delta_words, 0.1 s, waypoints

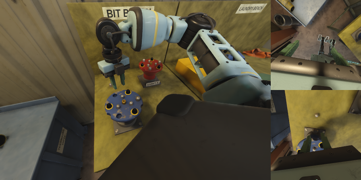R -77 282 311, 4 100 -4, 78 0 62, 33. L -332 55 -175, 0 100 0, 68 0 73, 110. Base. Head -47 46. Camera 439, 0 72 70, 100 0 0

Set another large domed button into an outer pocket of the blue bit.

R left 13 down 41 away 31 tipnear 1 tipright 1 L right 0 B500500500 E502499
